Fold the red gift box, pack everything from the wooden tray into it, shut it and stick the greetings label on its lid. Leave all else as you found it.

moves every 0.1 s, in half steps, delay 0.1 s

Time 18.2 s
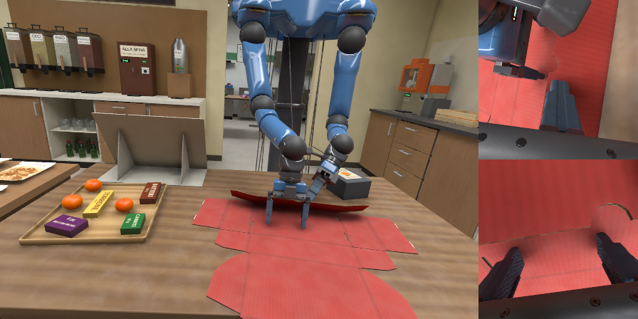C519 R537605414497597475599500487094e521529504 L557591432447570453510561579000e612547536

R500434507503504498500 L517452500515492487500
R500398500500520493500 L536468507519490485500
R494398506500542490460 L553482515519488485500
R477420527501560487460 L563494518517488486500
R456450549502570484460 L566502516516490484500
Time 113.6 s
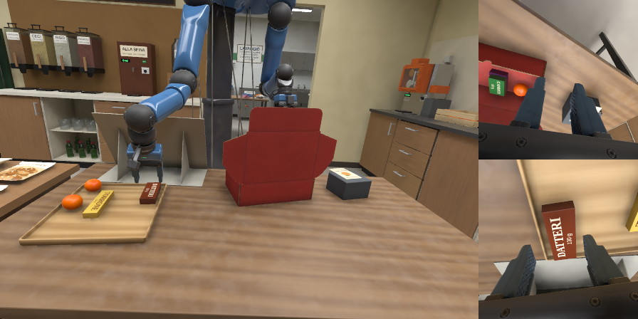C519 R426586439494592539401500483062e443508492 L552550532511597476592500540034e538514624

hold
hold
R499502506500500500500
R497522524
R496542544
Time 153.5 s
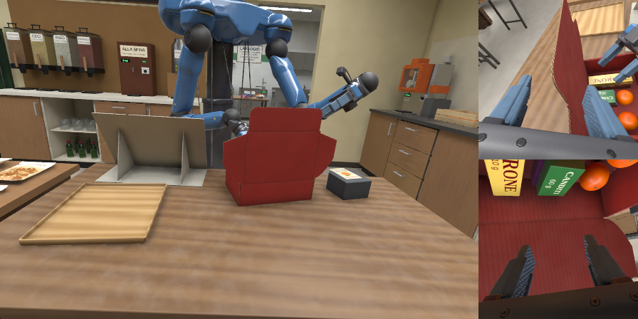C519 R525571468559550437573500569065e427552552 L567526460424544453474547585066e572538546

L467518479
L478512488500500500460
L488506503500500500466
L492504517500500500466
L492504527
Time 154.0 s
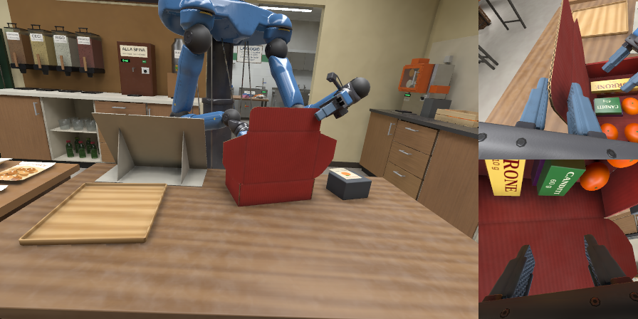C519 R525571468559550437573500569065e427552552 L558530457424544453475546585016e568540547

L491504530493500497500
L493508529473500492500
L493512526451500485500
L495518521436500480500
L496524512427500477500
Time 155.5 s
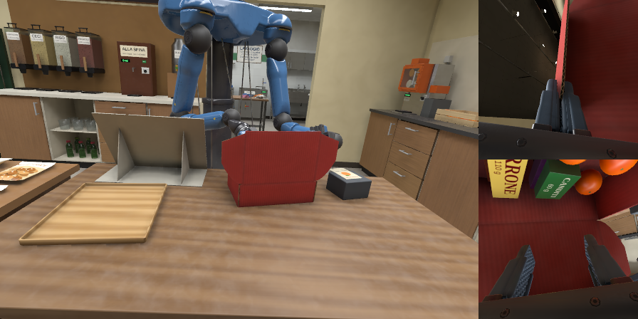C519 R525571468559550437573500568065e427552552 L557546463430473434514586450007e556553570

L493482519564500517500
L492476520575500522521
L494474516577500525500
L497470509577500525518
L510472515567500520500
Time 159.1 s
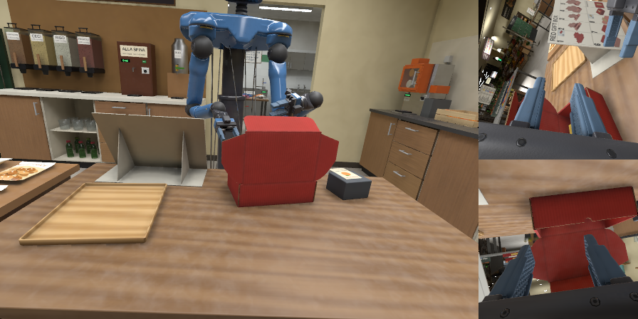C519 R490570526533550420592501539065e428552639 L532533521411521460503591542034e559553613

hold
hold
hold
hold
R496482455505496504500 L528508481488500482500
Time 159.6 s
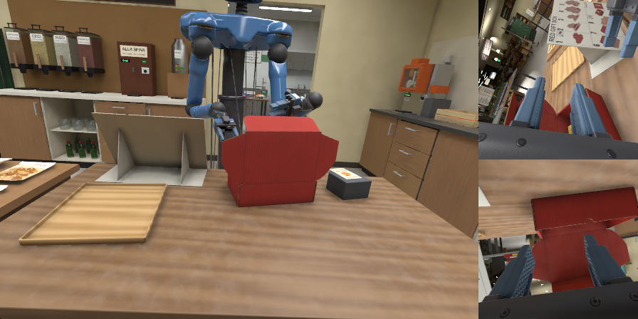C519 R490571525533550420592500539065e428552639 L531534520411521460503591542034e559553612

R491466405511492509512 L555520456476502461540
R498456383511492509500 L566524441473502453540
R508452386510492508500 L566526441475504452540
R509444392506494506500 L565522446475506452540
R507442396505496504500 L563518450475508452540
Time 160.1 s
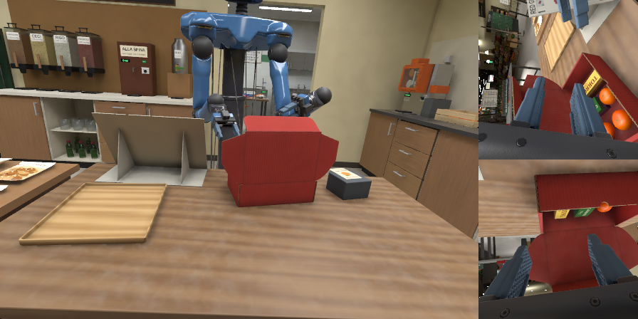C519 R490561500535559427589503545077e446557609 L546539508421543456538590522043e565548600

R508442398506496506500 L564518452478508452527
R509442395506494506500 L566520448479508451500
R505448393507492507500 L567522445481510450500
R498454390510492508500 L566522444481512450500
R490460389511490509500 L564520445481514450500
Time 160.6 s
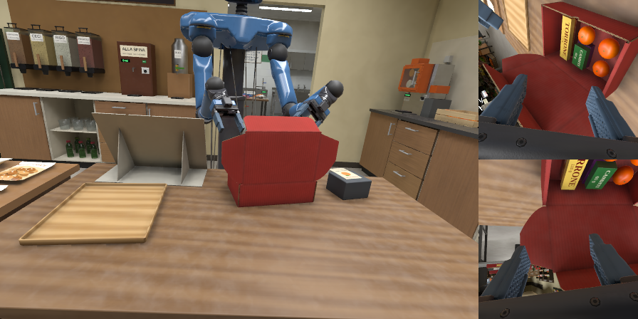C519 R492546471536565433586505551077e454547573 L564545494442565451575566499077e570540588

R484468395514486510500 L562518446484516451500
R473486417514484510500 L557516442485516450500
R466510439517482510500 L551516436487516448500
R469544468519480511500 L533514432488518450500
R482564488517480510500 L515512429489518452500
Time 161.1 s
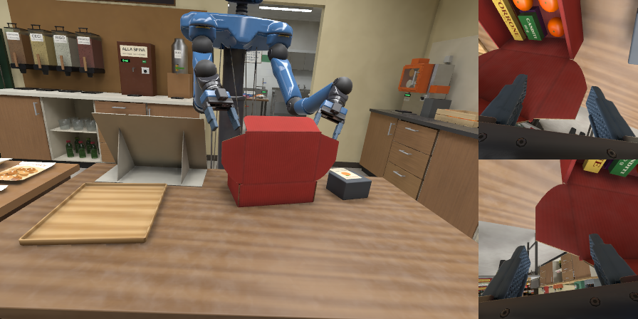C519 R487542448538576447578505562077e454532551 L579550479465578448594528480077e572532579

R504550488513486508500 L500508442493512461500
R523518480508492504500 L494504463495508475500
R522500485504496502500 L496500483497504488500
L499500496499500496500
hold
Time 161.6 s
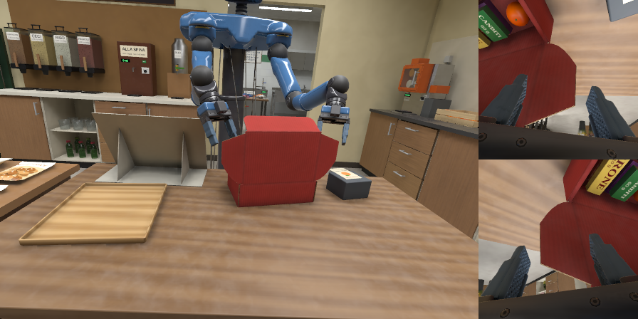C519 R488552444539583460570502572077e454524543 L580552466483583447595499468077e569526571

hold
hold
hold
R499500498 L497500499
R497500499 L496500501
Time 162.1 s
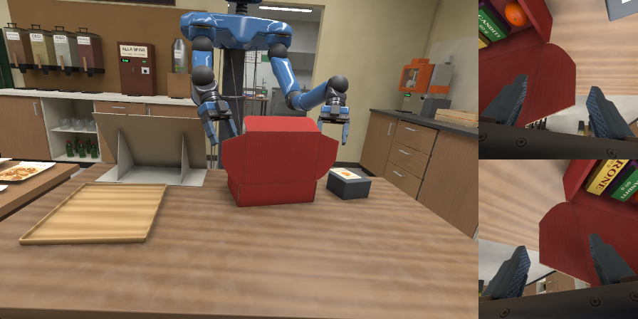C519 R488552444538583460570502571077e455524543 L580552466484583447595498469077e569525571

L497500499
R498500501
hold
hold
R509522492497500499500 L495522489
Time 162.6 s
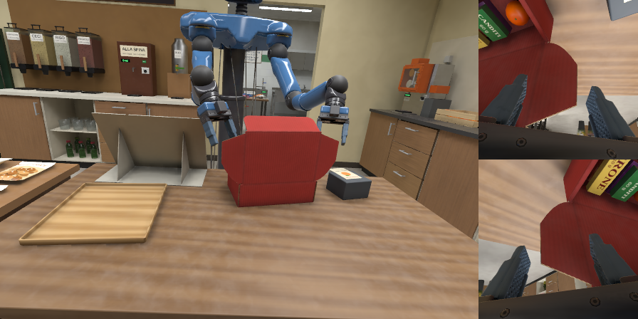C519 R488552444538583460570502571077e454524543 L580552466484583447595498469077e568525571

R518546483 L489544476497502499500
R523554480 L487552470
R523546480500500500494 L488546472500500500494
R523534494 L484532484
R518520509497500499473 L481518501499500498473
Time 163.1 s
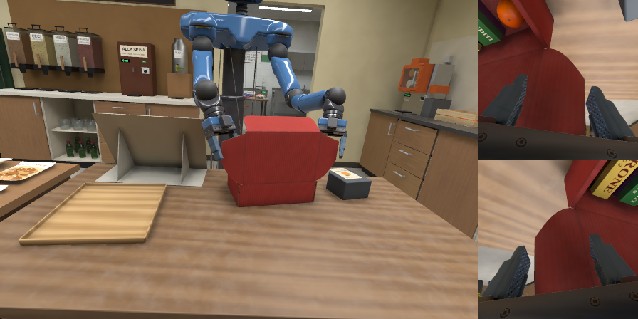C519 R493564439539583460570502571077e457521542 L576564459484583447595498468072e567523568

R503508519 L488508515497500499500
R497502524497500499460 L490506524496502501468
R504504524497498499474 L486506522
R505506521500500500470 L488506518500500500471
R509504520 L485504513
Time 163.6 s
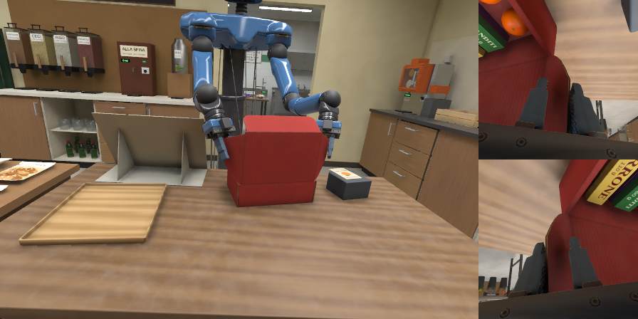C519 R492565444539581457570503571023e456527547 L575565464484582444595497468022e566528573

R512502518501502502483 L479504512502498499484
R514502517501512502500 L479504512502488499500
R518502517500526500500 L477504508502474499500
R523502516498546501500 L475504505500454500500
R526502516500562500500 L472504502500436500500
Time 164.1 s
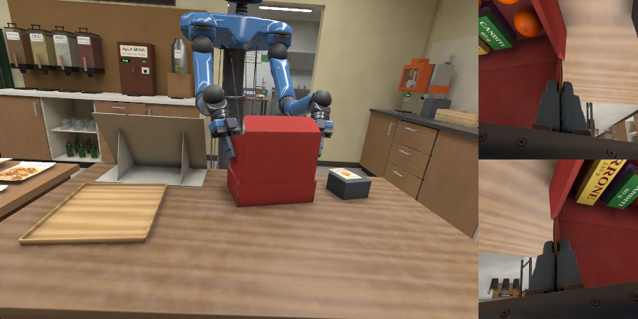C519 R497565449532581451583501555007e459534554 L569565467493581442599499487007e560534578

R527504515498566497500 L472504502497432502500
R524506515494562494500 L474506501492436503500
R519508514488550493500 L481508503487448502500
R513512515482536491500 L487512509478464500500
R505518521471518489500 L492520517466480496500
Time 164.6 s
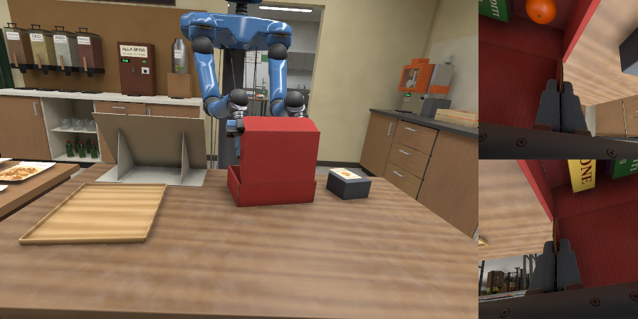C519 R502567453506574433600498507007e466540564 L562566468523574437593503538007e549539583

R496526527459506486500 L495526525458492492500
R492530527453498488500 L496530527453500488500
R490532524453494491500 L498530526454504485500
R492532520457492493500 L500530522457506486500
R492530517462494494500 L501528519462506487500
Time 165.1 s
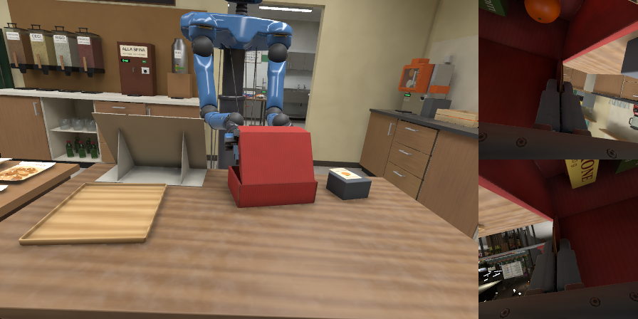C519 R500574459513538409599493511007e458552585 L561574475529539412593508535006e548552606

R493524512473496496500 L502520513473506489500
R497516509484496498500 L498512508486504493500
R497510507 L498506504493502497500
R498506504499500498500
R499504503
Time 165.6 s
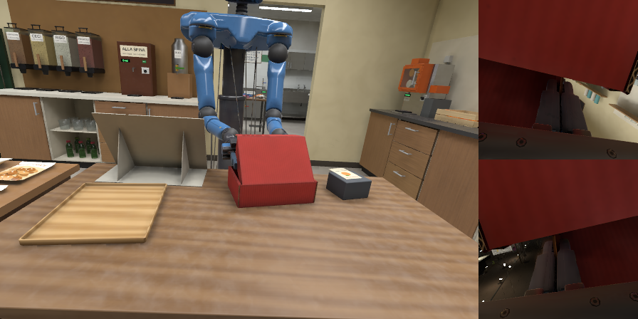C519 R499577461517523404599493516007e456553589 L561577476527524407595507530006e548553610

hold
L500498500502500499516
L501498497502506496500
L501498497502510492500
L496494515503508493500
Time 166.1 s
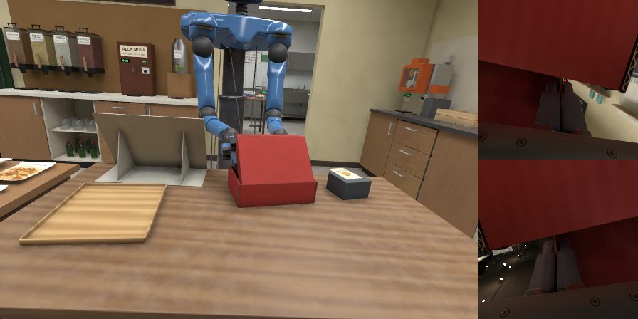C519 R499577461516524404599493515007e456553589 L562577476525524406596504526006e549553611

L487486542
L478478571
L478470585
L500466568509504506500
L527474544521504510500
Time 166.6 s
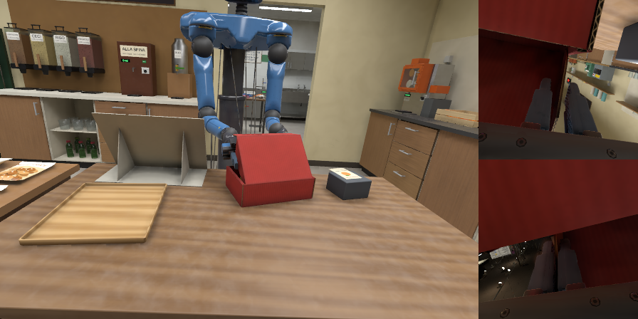C519 R500577462519524405598491517008e455554590 L559573491525525406597502526022e549556624

L538474525527504511500
L548462511532504512476
L561440490541502514500
L561424466544502516500
L552422441547500516500
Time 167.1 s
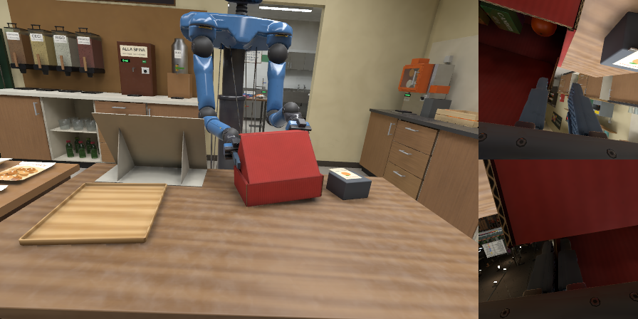C519 R503576463521523405598492519009e456554590 L568561491511560421598507519027e553554612

L532432423546496515500
L506448416545494513500
L485470421541492511500
L469494436537492509500
L455516451534494508500
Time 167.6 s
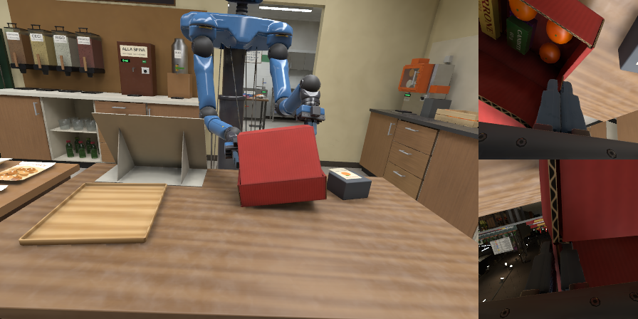C519 R501576461515524404599493514014e457553588 L564554472499587451598512519001e556534578

L444530463529498511500
R511510505502490499507 L442540474526500509500
R518510502501486502500 L450544490518500505500
R521510498499480506500 L461540507
R519504514499480506495 L469534511505500497500
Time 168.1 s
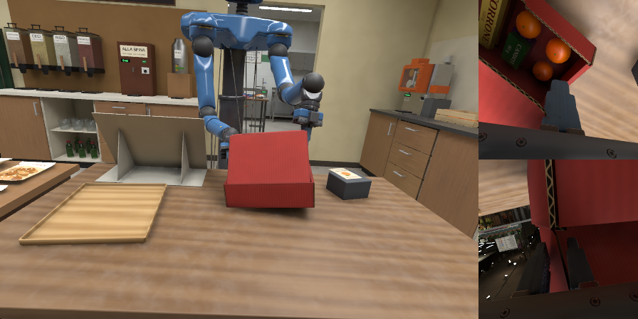C519 R497577461513524404599496512026e456553589 L557559466491595470596516522000e556516562

R516496538 L475522505
R502486564
R487480584500494500500
R470474581508496502500
R456472556519498504500
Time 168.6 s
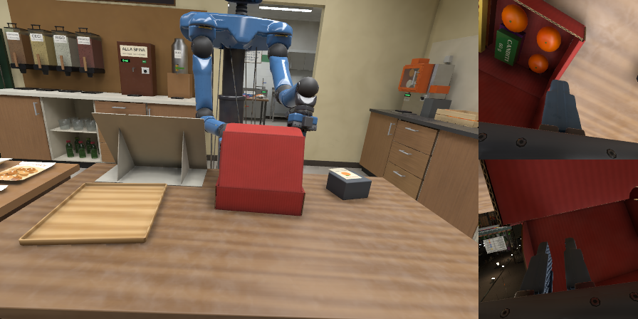C519 R494573477520526406598497520020e448557605 L553562467492596471597514522000e553518563

R451474538527498504500
R452462530533496502480
R457436522539496505500
R480416521545496506500
R525414522547496505500
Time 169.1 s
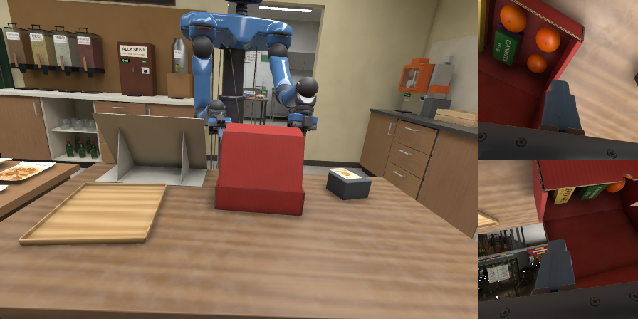C519 R484562485521552417597495522000e447557607 L553562467493596472596514522000e553518563

R566430523549496505500
R596462524549496505500
R612488526549496505500
R617504527549496505500
R606510525544496504500
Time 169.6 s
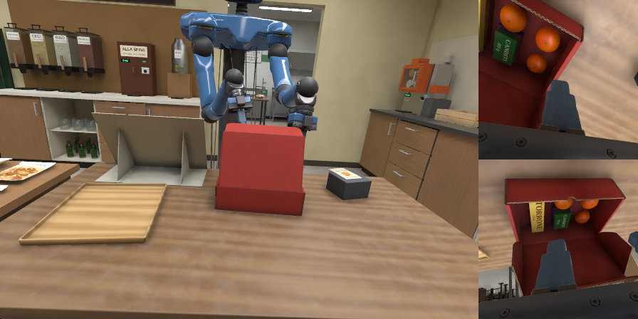C519 R506550492521584449597489523000e461550581 L553562467493596472596514522000e553518563

R577512518534496504500
R547510512520498501500
R518504505509498499500
hold
R498500501500500500500
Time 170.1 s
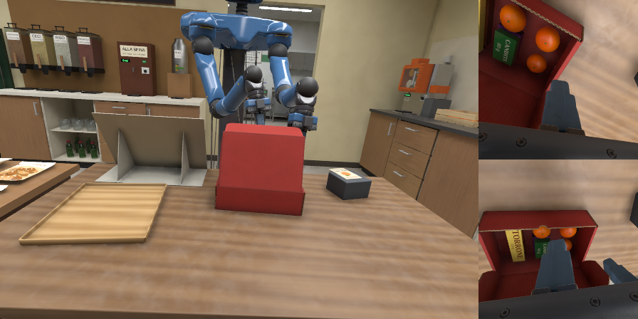C519 R521553496521593470596486523000e472541570 L553562467493596472596514522000e553518563

hold
hold
hold
R486502497488500501540 L510496522488504496540
R473502496478500500540 L520492544476508492540
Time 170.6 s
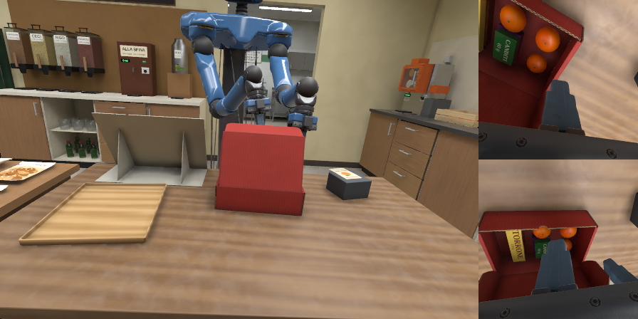C519 R521553495520593468596486523000e473541570 L553562468493595470597514522000e553518563

R470502499476500500540 L525492558473508492540
R468500500472498502540 L526486564471510489540
R460504498465498502540 L531486575464512486540
R454506497460500501534 L538484585458512485526
R448504499456500503500 L542480595455512480500
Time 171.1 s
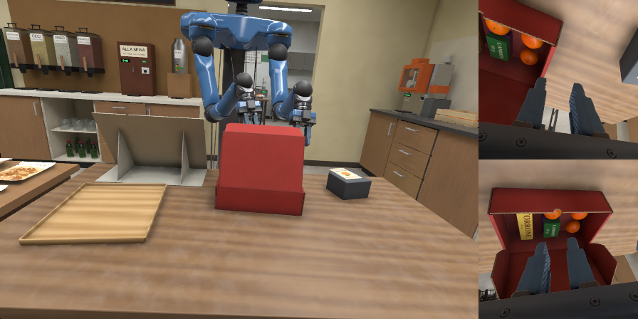C519 R511554495520581444596494526032e465549582 L561559485498583444599508509039e554542587

R448502499456500503500 L542478597454512478500
R458500499465500502500 L532482580463510481500
R473500499477500501500 L521486553475506488500
R486500497488500501500 L511494524487502495500
hold
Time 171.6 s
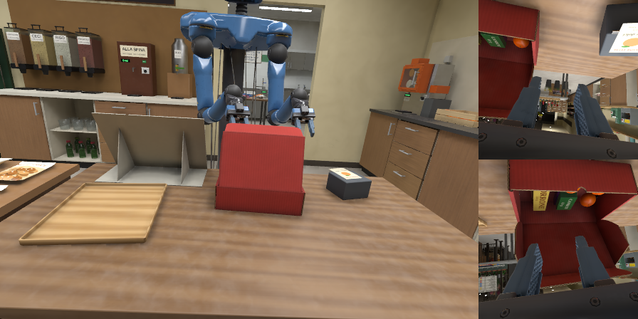C519 R501555495519560422596504527044e452556600 L569554506503560420600494500044e553556622

hold
L500500500
hold
R499500503
L499498503
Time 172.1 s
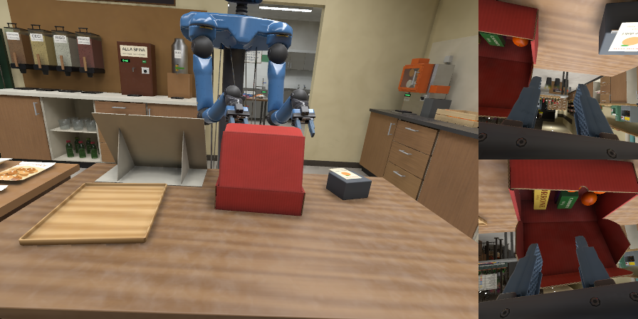C519 R501555494519560422596504527044e452556600 L569554505503560420600494500044e553556622

L501498502
L501500502
hold
hold
hold
B502501497
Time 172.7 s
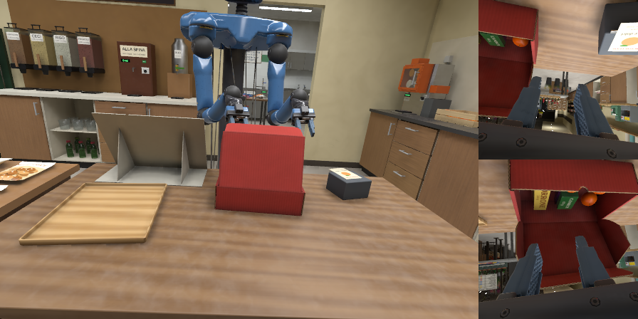C519 R501555494519560422596504527044e452556601 L569554506503560420600494500044e553556622

B508504490
B516508481
B524511473
B529513467
B532515463
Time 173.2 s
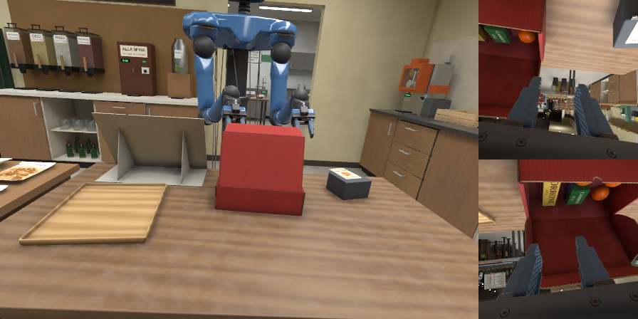C519 R495555486513560421598504519044e455556595 L565554492497560420600494492044e557556609

B533515461
B531514464
B526511469
B519509477
B511505486
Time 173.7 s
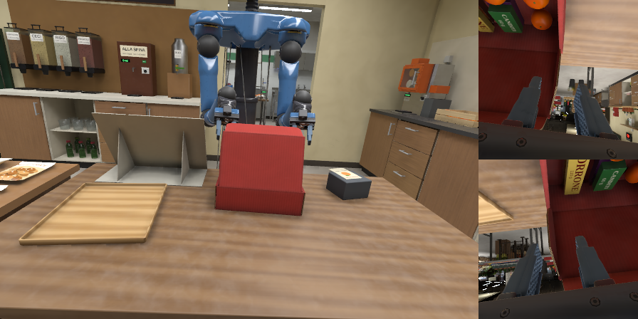C519 R485555472503560420600504507044e459556587 L555555469487560421598494480044e562556587

hold
hold
hold
hold
hold
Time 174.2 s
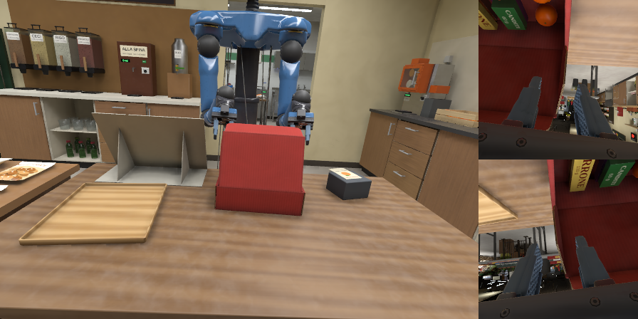C519 R484555473502560420600504506044e459556586 L554554469486560421598494479044e562556586

hold
hold
hold
hold
R499520469499494503500 L499522467502502499500
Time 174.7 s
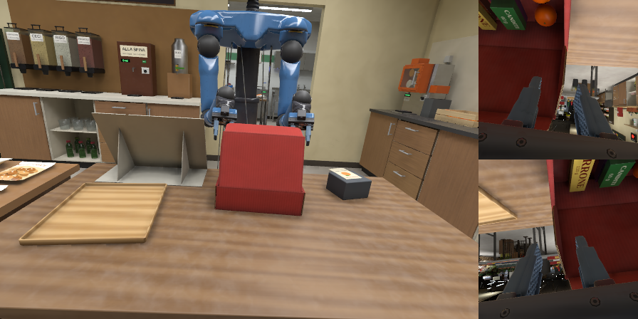C519 R484555472502560420600504506044e459556586 L554554469486560421598494479044e562556586

R501542437501490504500 L499546433501502497500
R502546431 L495550428
R502542443501498502500 L492544442
R502536453 L490534453
R502528460 L491528462
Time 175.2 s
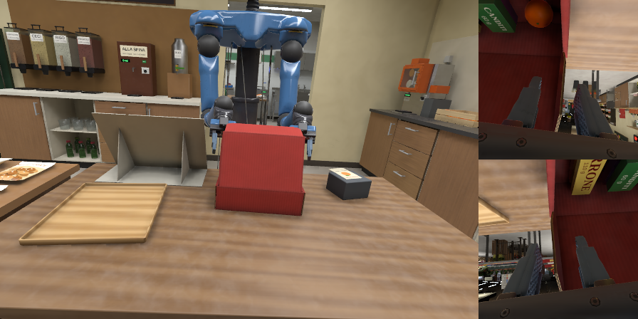C519 R484566456505561421599507511044e461554577 L552566452486560421597493478044e562554576

R503520472 L494522473
R502516482500500500460 L497516481500500500460
R502508489500500500460 L498508489500500500460
R499502496500500500460 L499502496500500500460
hold
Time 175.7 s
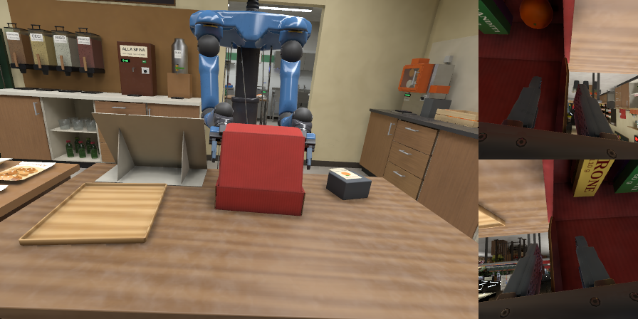C519 R485570451505561421599507511042e462553573 L551570448486560421597493478035e561552572

R499498503500500500460 L501498502500500500465
R501498502500500500472
L498498501
L496498501500502500500
R507500500499502498500 L494498502498498501500
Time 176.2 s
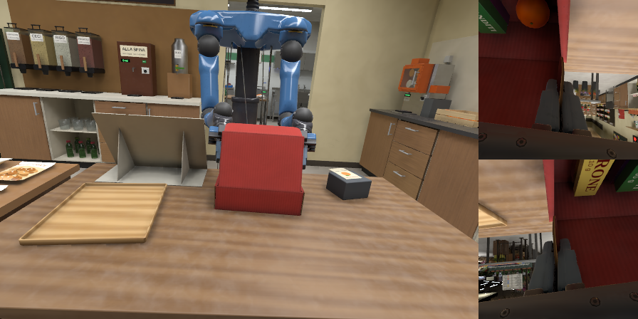C519 R484570452504560420599506509007e462553573 L552570448487560421597493479007e561552572

R513502501495524489500 L489500502498474511500
R517504503491548480500 L483502504495450521500
R516508506485544481500 L486506507487454521500
R511512509481526489500 L492510510481472515500
R505514511476510497500 L498512511477490506500
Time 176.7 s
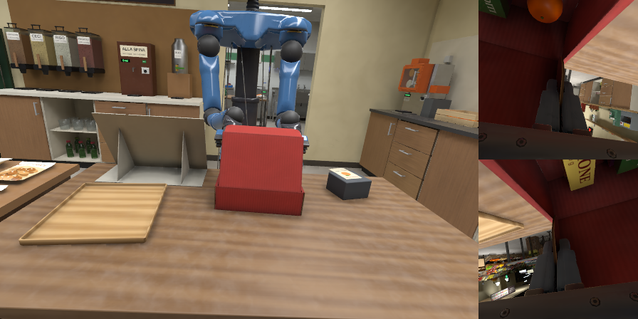C519 R487571452487554417598493481007e465553574 L550571449504554416599506508007e559553576

R500516514475498502500 L502514513474502501500
R497520514473494506500 L505518514472506497500
R497522514471494507500 L505520514469506497500
R498518511476496507500 L503518512474504498500
R498514508483496504500 L503512508484504498500
